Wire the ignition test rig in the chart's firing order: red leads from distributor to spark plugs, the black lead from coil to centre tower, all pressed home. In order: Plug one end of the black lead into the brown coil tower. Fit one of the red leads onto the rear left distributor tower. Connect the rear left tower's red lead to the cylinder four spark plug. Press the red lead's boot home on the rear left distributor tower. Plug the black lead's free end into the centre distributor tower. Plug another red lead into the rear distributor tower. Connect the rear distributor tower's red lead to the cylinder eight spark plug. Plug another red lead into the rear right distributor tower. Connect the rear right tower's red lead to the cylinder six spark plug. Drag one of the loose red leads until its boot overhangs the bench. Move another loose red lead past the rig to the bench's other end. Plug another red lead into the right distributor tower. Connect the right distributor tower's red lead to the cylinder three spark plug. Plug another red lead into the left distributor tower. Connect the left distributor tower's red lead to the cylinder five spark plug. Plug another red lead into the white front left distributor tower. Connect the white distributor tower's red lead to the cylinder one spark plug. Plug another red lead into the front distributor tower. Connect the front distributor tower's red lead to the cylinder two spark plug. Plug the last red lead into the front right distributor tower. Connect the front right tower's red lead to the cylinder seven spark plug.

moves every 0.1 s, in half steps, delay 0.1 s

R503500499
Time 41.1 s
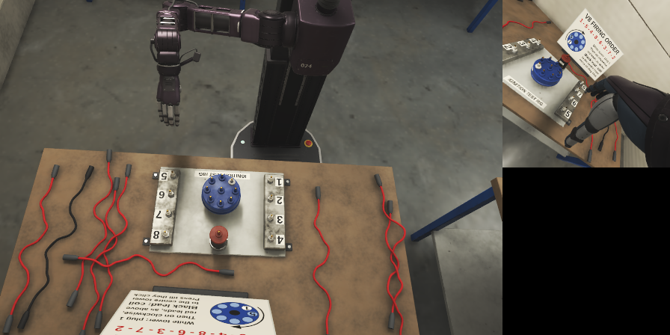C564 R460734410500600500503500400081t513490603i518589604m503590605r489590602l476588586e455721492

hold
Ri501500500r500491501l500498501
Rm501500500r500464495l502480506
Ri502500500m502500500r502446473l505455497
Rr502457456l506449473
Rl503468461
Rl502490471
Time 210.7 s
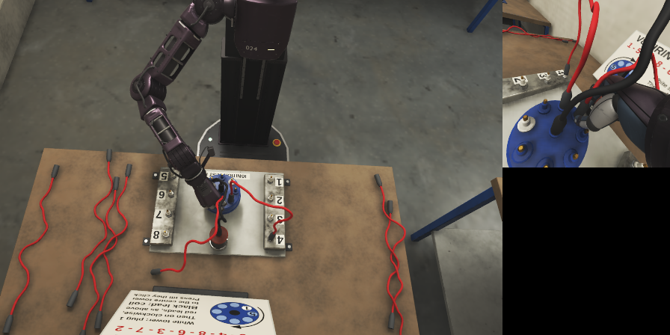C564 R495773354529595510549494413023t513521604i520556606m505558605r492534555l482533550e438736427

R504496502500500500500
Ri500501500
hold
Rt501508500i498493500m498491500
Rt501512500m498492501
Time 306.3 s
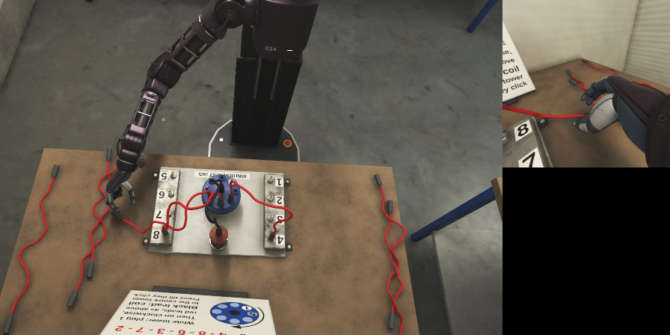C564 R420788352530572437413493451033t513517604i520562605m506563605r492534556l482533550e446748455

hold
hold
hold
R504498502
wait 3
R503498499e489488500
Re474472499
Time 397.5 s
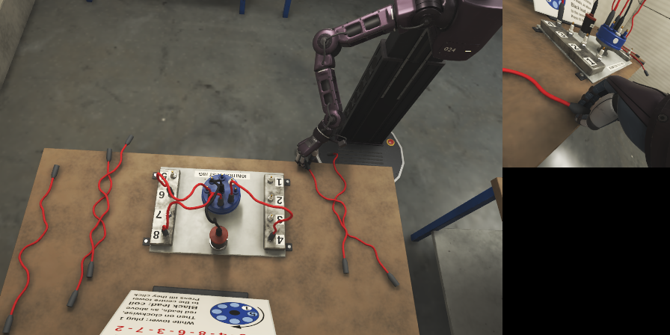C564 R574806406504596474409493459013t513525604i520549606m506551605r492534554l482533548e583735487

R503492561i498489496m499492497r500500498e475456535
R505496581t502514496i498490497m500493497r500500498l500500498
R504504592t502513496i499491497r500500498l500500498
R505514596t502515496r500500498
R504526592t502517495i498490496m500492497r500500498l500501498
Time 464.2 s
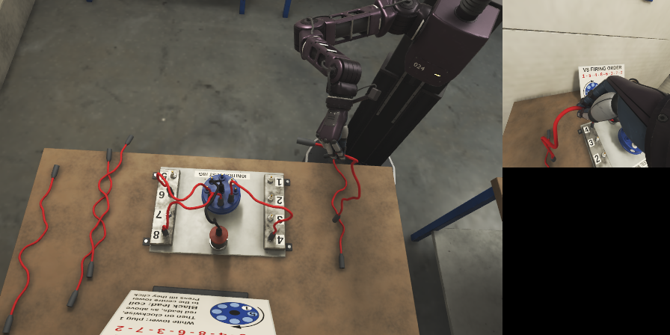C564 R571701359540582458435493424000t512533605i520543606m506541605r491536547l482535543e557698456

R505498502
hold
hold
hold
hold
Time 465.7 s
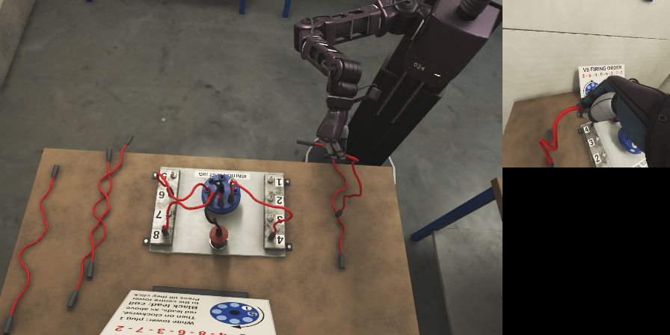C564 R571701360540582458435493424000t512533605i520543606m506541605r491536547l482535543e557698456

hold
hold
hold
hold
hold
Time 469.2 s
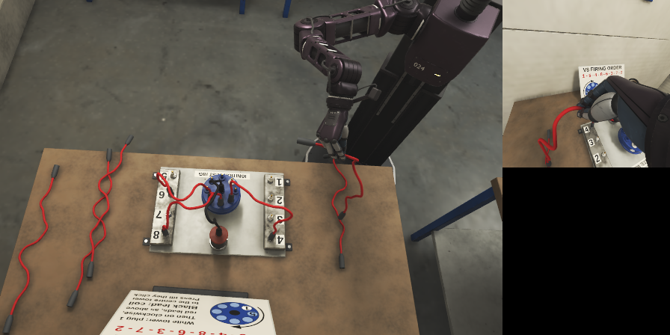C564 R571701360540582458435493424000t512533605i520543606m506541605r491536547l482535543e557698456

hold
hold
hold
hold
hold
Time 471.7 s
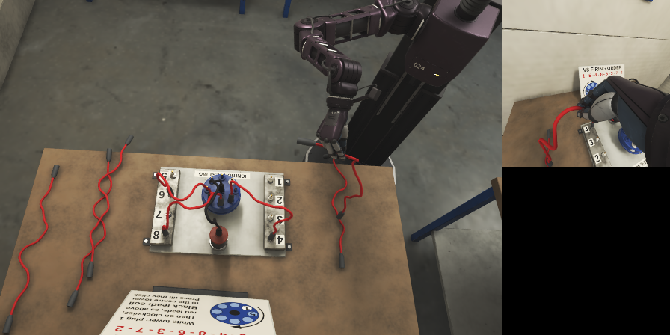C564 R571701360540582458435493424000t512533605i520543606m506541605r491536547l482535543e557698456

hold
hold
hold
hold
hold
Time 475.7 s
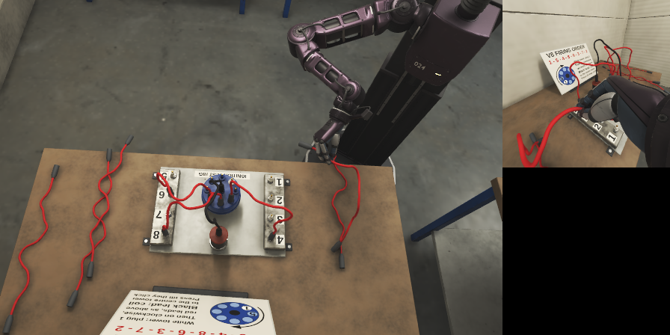C564 R574739376520572434407493465000t512533605i520543606m506541605r491536547l482535543e557719473

R500580564508512501500e504516550
R499582561508514501500
R500582559506514501500
R498584558506514501500
R499586556507514503500
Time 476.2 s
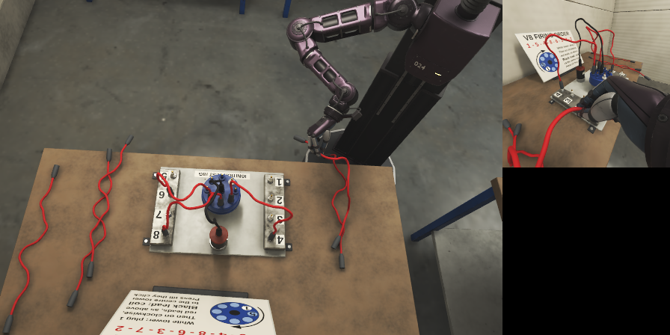C564 R573759392512576436403494475000t512533605i520543606m506542605r491536547l482535543e558725485

R499586555507514503500
R501586551506512501500e513520524
R502588549506512501500
R503590547505512502500
R504592544505512502500
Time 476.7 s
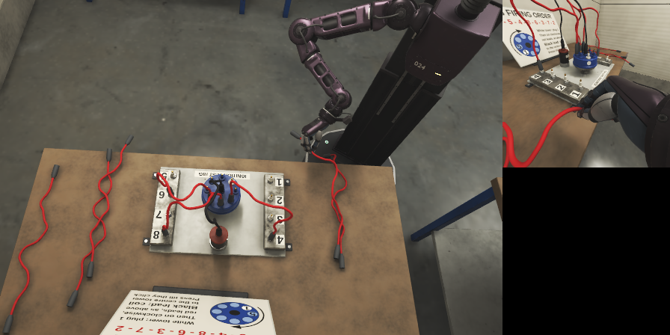C564 R572781406504579439401494486000t512533605i520543606m506542605r491536547l482535543e562731492

R506590540505510502500e535548525
R504582535e541550530
R505572528502504501500e543546531
R503546517e528528517
R501524507e514514508
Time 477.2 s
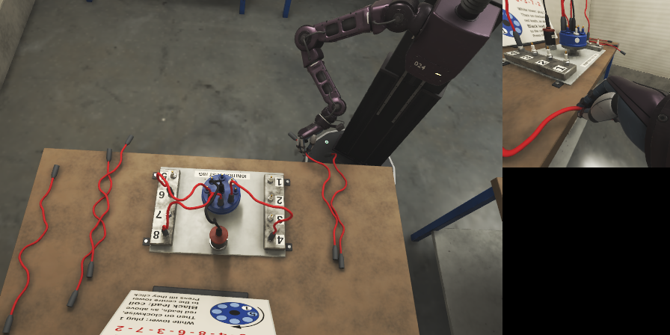C564 R573802415499581442401493492000t512533605i520543606m506542605r491536547l482535543e570742498

R500508500
R499504497
hold
hold
hold
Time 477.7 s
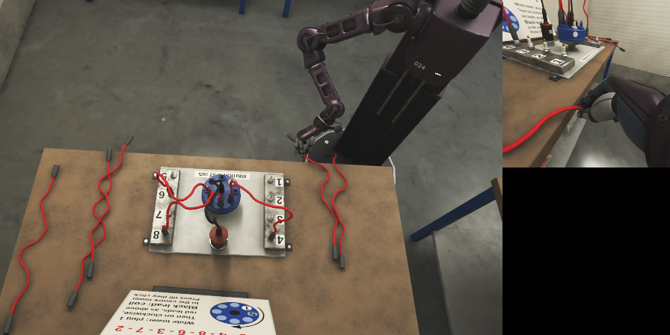C564 R572806416498581442401493493000t512533605i520543606m506542605r491536547l482535543e572744499

hold
hold
hold
R499500497
hold
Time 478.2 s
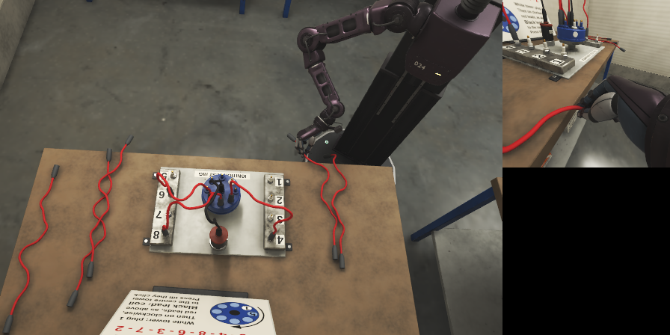C564 R572806416498581442401493493000t512533605i520543606m506542605r491536547l482535543e572744499

hold
hold
hold
hold
hold
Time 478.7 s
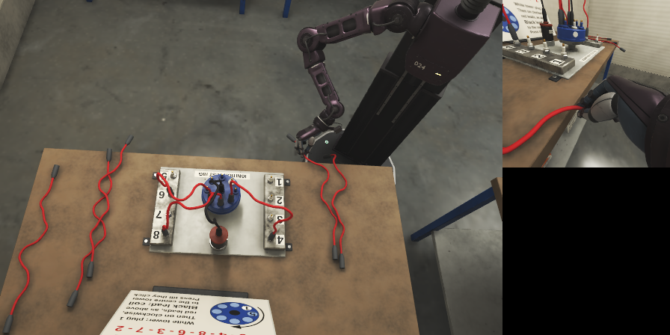C564 R572806416498581442401493493000t512533605i520543606m506542605r491536547l482535543e572744498

hold
Rt502517493i498493497m498496497r500500501
Rt501500498i500506500m499509500r500498502l501499503
Rt501483499i501520500m499518500r500498507l501498506
Rt501477500i500520500m500521500r500499504l500499504
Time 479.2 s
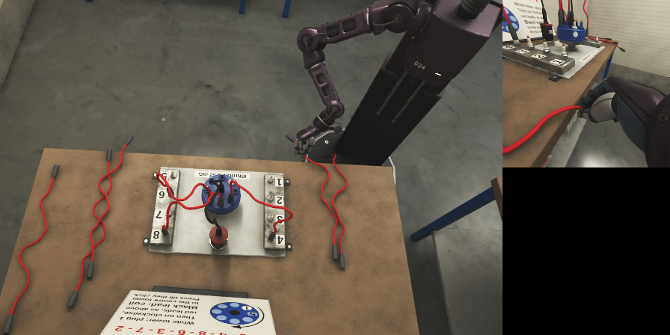C564 R572806416498581442401493493000t512534604i520546606m505546604r492535549l482534544e572744498

Rt500479500i499518499m500520500
Rt500489500i499510499m500515500r500500502l500500501
Rt500496500i499505500m500507500
Rt500499500m500500501l500500501
Rm500497500r500500502l500500501
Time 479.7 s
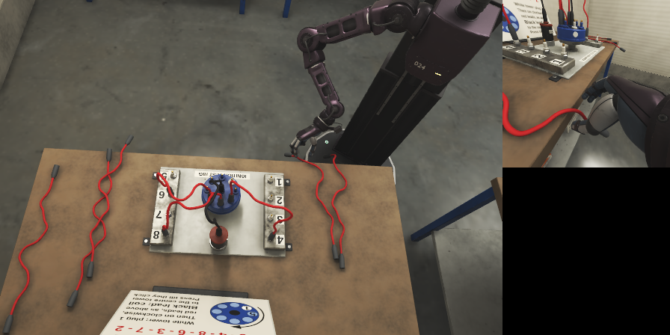C564 R572806416498581442401493493046t513511604i520568605m505571605r492534554l482533548e572744498

R502498501l500500501
R501478512
R498444528
R486430542
R470442548
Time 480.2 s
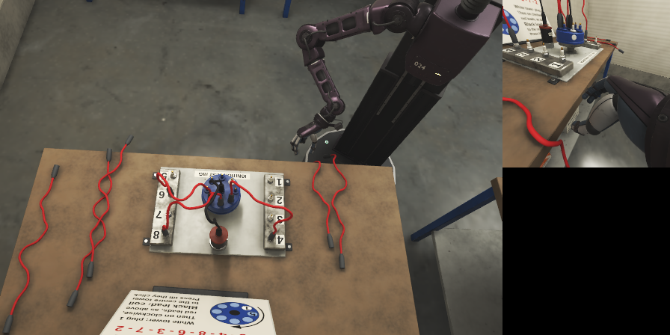C564 R572801418498581442401493493045t513511604i520568606m505568605r492534556l482533549e570741501

R459460543
R463474534
R472482523
R485490513
R496498505
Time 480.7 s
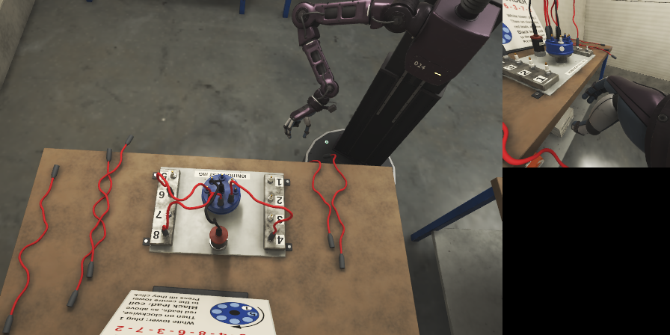C564 R563791428498581442401493493045t513511604i520568606m505568605r492534556l482533549e565727510

R498502499
hold
hold
hold
hold
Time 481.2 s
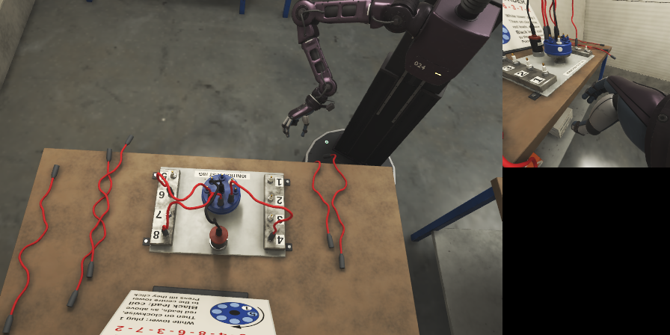C564 R562791429498581442401493493045t513511604i520568606m505568605r492534556l482533549e564726510

hold
hold
hold
hold
hold
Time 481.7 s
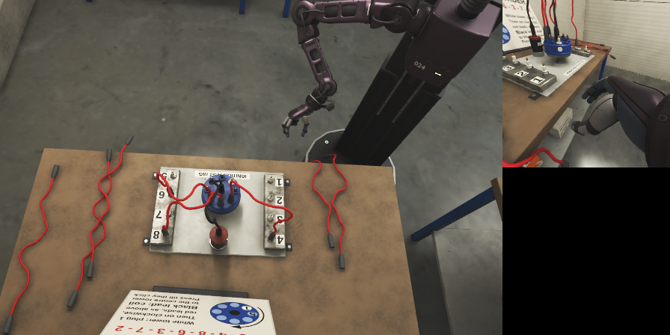C564 R562791429498581442401493493045t513511604i520568606m505568605r492534556l482533549e564726510

hold
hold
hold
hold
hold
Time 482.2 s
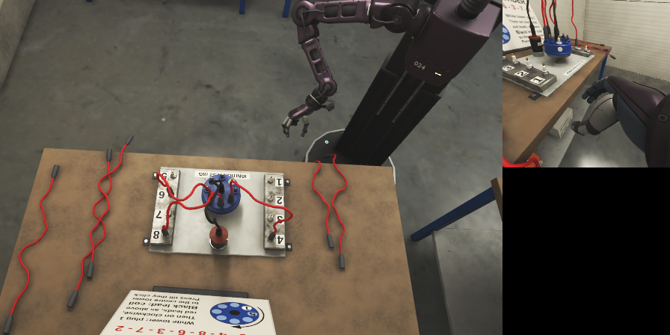C564 R562791429498581442401493493045t513511604i520568606m505568605r492534556l482533549e564726510

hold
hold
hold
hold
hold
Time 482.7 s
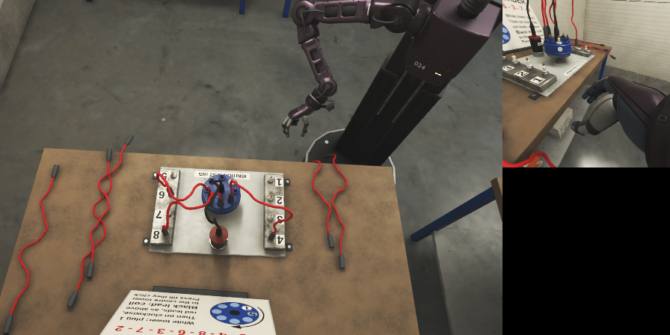C564 R562791429498581442401493493045t513511604i520568606m505568605r492534556l482533549e564726510

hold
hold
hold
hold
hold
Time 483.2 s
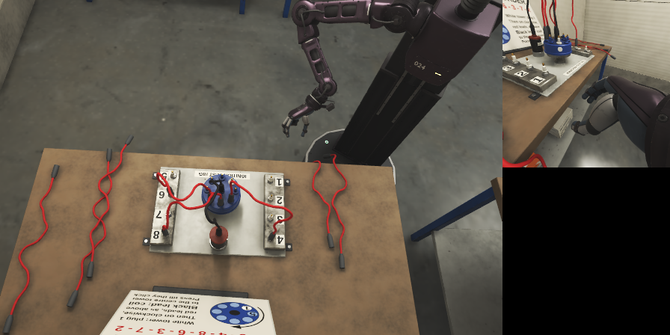C564 R562791429498581442401493493045t513511604i520568606m505568605r492534556l482533549e564726510

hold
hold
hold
Rt500504500i500497499m500497500
Rt500505500i500495499m500495500
R503498499i500495500
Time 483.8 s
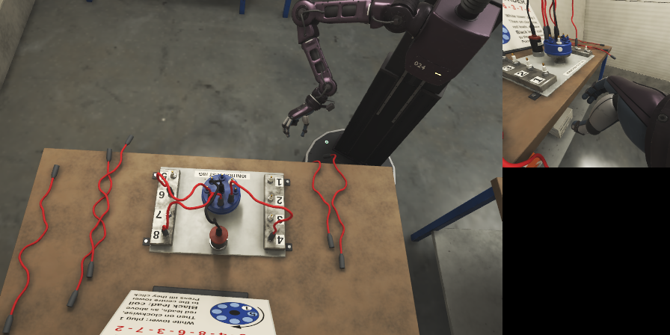C564 R562791429498581442401493493041t513512604i519566605m505566605r492534556l482533549e564726510

Rt500505500i500498500m500498500
Rt501517497i500492499m500493498r500500498l501500499
Rt500505500i500497500m500497500r500499500l501500500
Rt500496501i500501501m500500501l500500501
Rm500503501r500500501l500500501 B498504500
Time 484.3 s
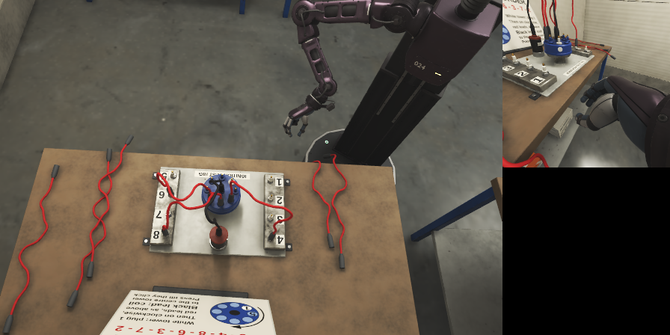C564 R562791429498581442401493493023t513524604i520559605m505560604r492534555l482533549e564726510

B492514499
Rt500498500m500501500 B484528498
B478540497
B475545497
B476544498
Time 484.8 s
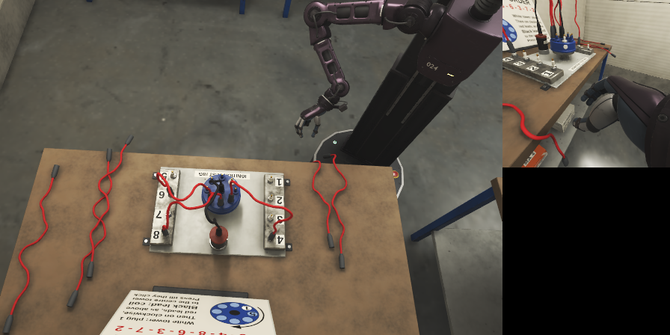C564 R580791429498581442400493493033t513516605i520562606m505562605r492534556l482533550e582726510

B479537498
B486525498
B494510499
R492504499
hold
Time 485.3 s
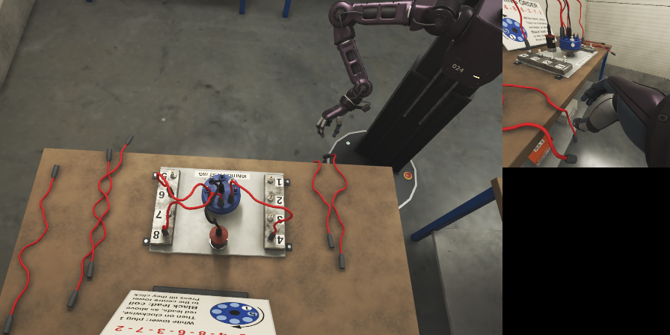C564 R592791429497581442400493494033t513516605i520562606m505562605r492534556l482533550e595726511

hold
hold
hold
hold
hold
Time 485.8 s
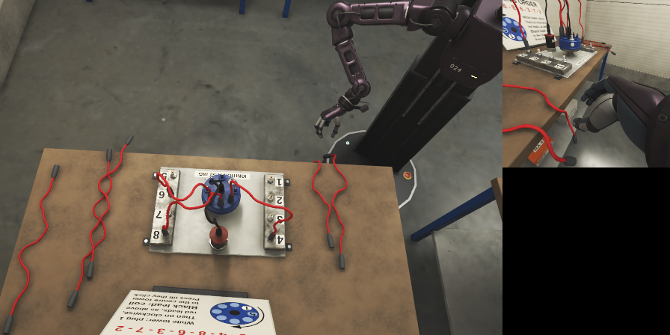C564 R592791429498581442400493494033t513516605i520562606m505562605r492534556l482533550e595726511

hold
R503504499
R503516499e500516500
R503534499e500534500
R501550498e500548500
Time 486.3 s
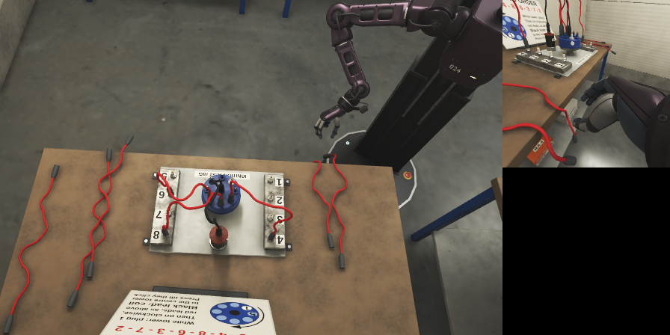C564 R592795429498581442400493494033t513516605i520562606m505562605r492534556l482533550e595729511

R501556498e502552501
R501554498e502550501
R503546499e500544500
R503540499e499540502
R501538498e499538502
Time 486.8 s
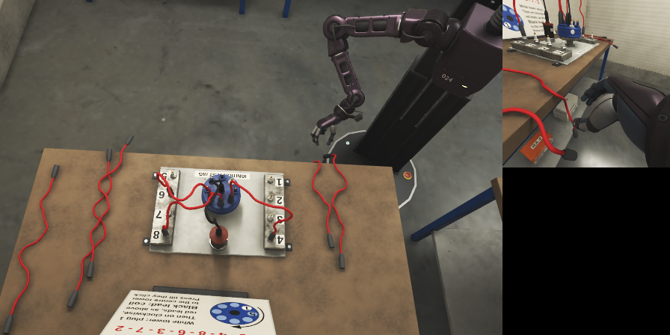C564 R592806429498581442400493494033t513516605i520562606m505562605r492534556l482533550e595739511

R500528500e497532503
R500514500
hold
hold
hold
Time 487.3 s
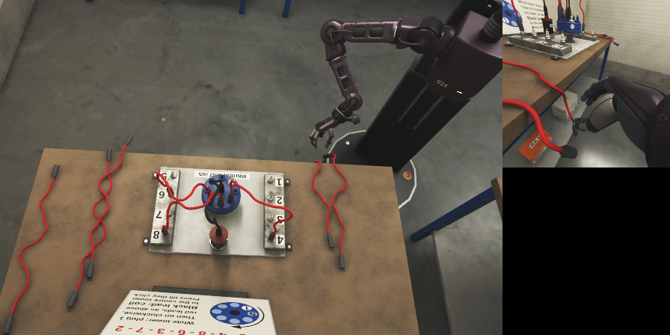C564 R592811429498581442400493494033t513516605i520562606m505562605r492534556l482533550e595746511

hold
R497506501503498499500
R478530510510492498500
R454554519518484495500
R443568525523478493500
R443566525524474491500
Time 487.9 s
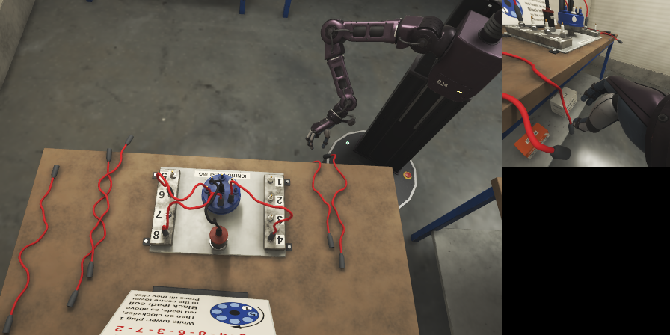C564 R588817431502585447401495488033t513516605i520562606m505562605r492534556l482533550e594745511

R445562524523474493500
R450558523523474493500
R451560522521472492500
R452560520521472492500
R464568508519472491500
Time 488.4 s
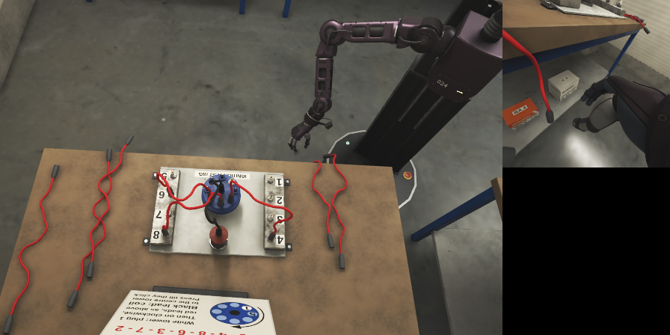C564 R575833438518593467406506466033t513516605i520562606m505562605r492534556l482533550e593744508

R479572493519472491500
R500566476517474492500
R513550466513480495500
R516530474508488497500
R510514487
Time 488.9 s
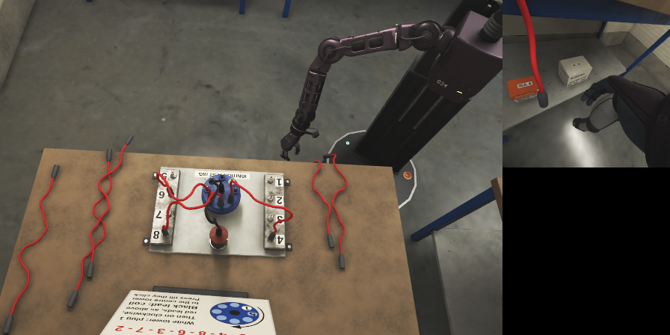C564 R571849436531594486417519448033t513516605i520562606m505562605r492534556l482533550e592750492

R506506496
R503504499
hold
hold
hold
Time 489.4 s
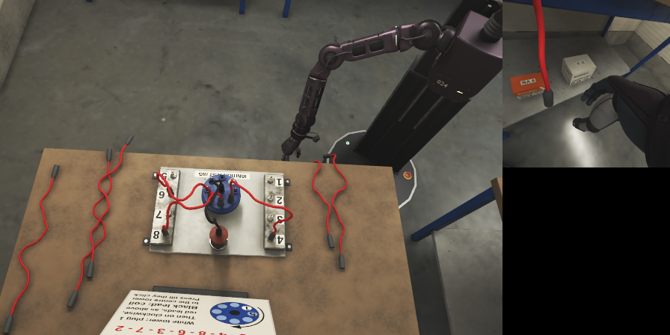C564 R572852434531594488418520446033t513516605i520562606m505562605r492534556l482533550e592752488

R520506474499500502500
R538512449497500503500
R544516441e515530472
R536514450
R528510462
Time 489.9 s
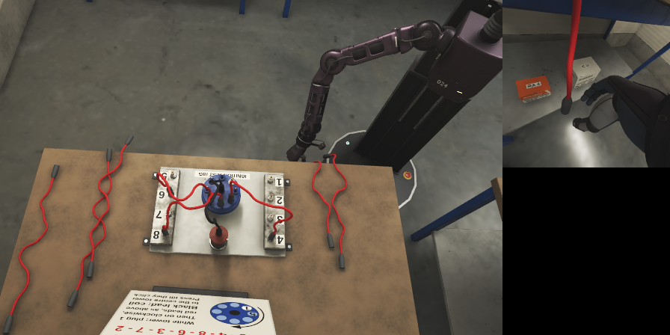C564 R579855425530594487418519446033t513516605i520562606m505562605r492534556l482533550e595757484

R523506473
R514502484
R509500491
R504502495
R501502498
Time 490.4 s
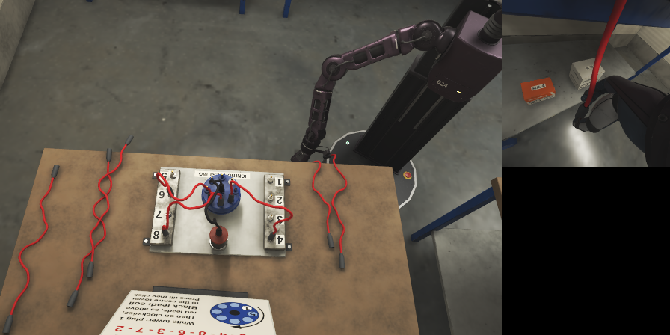C564 R582856421530594486418519446033t513516605i520562606m505562605r492534556l482533550e596758481

hold
hold
R502500501
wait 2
Rt501514500i498491500m498491501
Rt501516500i499492501m498492502
Rt501514500i499492501m498492502
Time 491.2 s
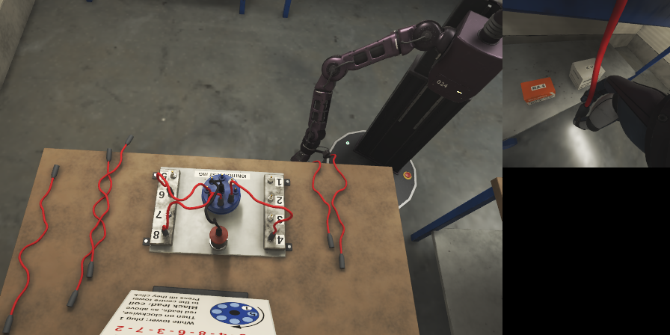C564 R582856421530594486418519446018t513526605i518556606m504556606r492534556l482533550e596759481

Ri500492500m500490499
Rt500507499i499489498m500488497
Rt500510497i499487497m501487496
Rt500515495i499486496m501486495
Rt499517494i499484494m501486494
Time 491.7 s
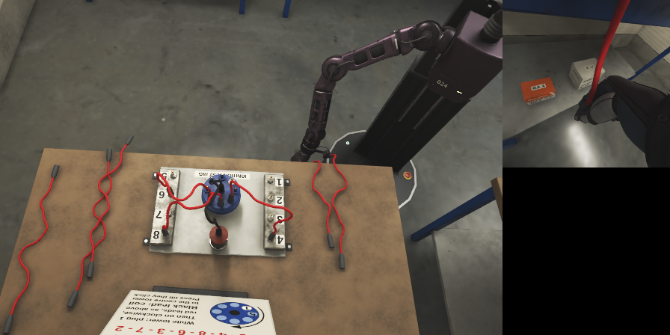C564 R582856421530594486418519446011t514526606i518549607m503550607r492534556l482533550e596759481

Rt499520493
Rt498525491m501489494
hold
hold
Rt499504499i499494498m501494497
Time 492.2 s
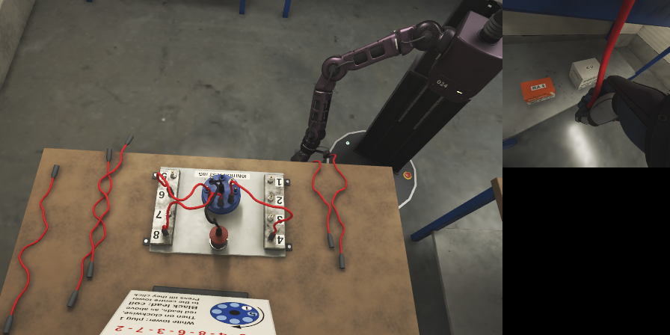C564 R582856421530594486418519446009t511526606i519546606m503549607r492534556l482533550e596759481

Rt502499500i500501500m500499500
Rt502498500i500502500m499501500
Rt502497500i500505500m499504500
Rt500493499i500512500m499510499
Rt500491498i500514499m501512498
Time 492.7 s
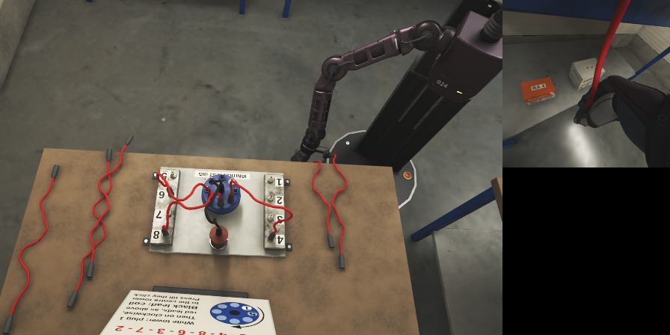C564 R582856421530594486418519446019t513520606i519552606m502553607r492534556l482533550e596759481

Rt500496499i500510500m502508499
Rt500500499m503504499
Ri501500500m502500500
Rt500502500
Rm501500500
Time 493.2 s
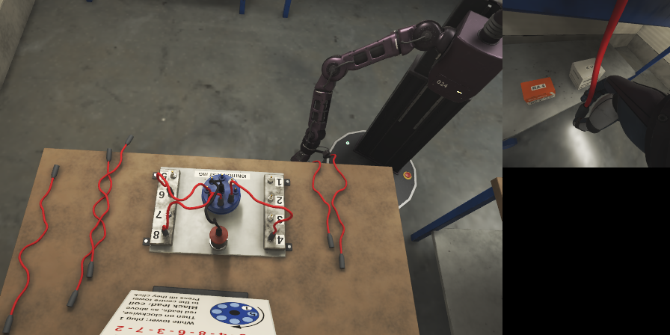C564 R582856421530594486418519446031t513517604i520561606m505561605r492534556l482533550e596759481

hold
hold
R500498500498500499500
R500500500497500497500
hold
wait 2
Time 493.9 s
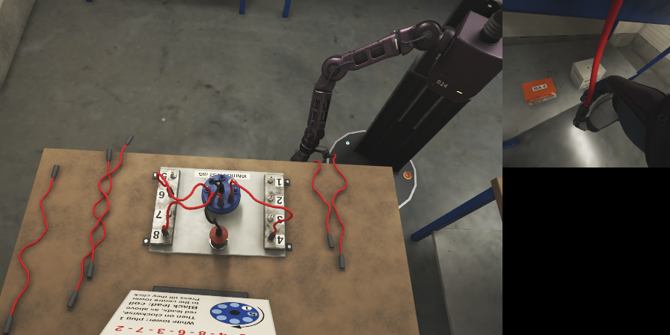C564 R582856421532594485418519446030t513518605i520560605m505561605r492534556l482533550e596759481

Rt501513500i498493501m498491501
Rt501515500m498492502
Ri498492501m498491501
Ri499491499m500491498
Rt500509498i499490498m500488497
Rt500513496i499489497m500487496
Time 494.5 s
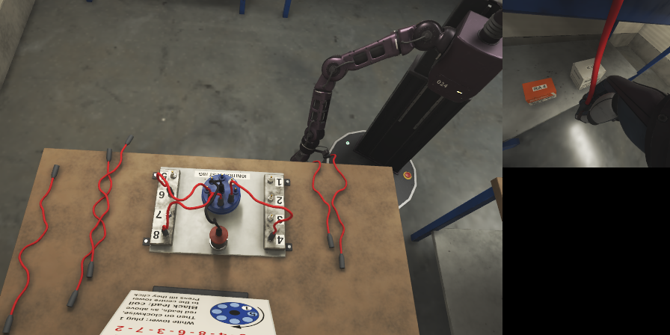C564 R582856421532594485418519446012t514528606i518552607m503552607r492534556l482533550e596759481

Rt500519494i499489497m501487496
Rt500522492i499489497m501486494
Rt499525491m502487494
Rt498527490
hold
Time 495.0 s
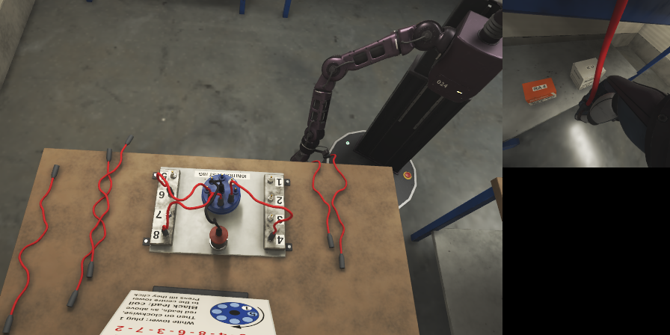C564 R582856421532594485418519446009t514528606i518550607m502549607r492534556l482533550e596759481

hold
Rt496510496
Rt497513495m501485493
Rt498518492
Rt501526490i499493498
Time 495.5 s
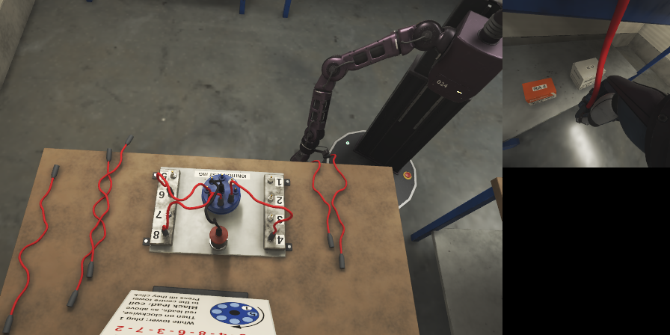C564 R582856421532594485418519446011t509525606i518547606m504549607r492534556l482533550e596759481

R502498501t503531487i499494498
R502482505t505534485
R501460512
R501434518498496499500
R503416523497490501500
